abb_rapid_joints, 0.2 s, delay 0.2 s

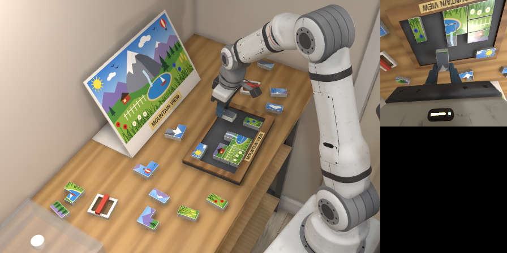R joints 18 22 115 6 35 149, 533 -139 92, 14 2 -99, -15 99 0, 27. Torso joints 493. Base. Camera -88 724 1136, 45 -52 -73, -75 -66 0
MoveAbsJ [18.0,22.0,115.3,6.1,35.4,148.7], vmax, fine, tool0;
g_MoveTo 26.5;
Set_torso [492.9];
Set_base [0.0,0.0,0.0];

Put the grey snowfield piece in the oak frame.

MoveAbsJ [12.9,20.5,123.1,7.6,29.5,147.1], vmax, fine, tool0;
g_MoveTo 21.5;
Set_base [0.2,0.0,0.0];
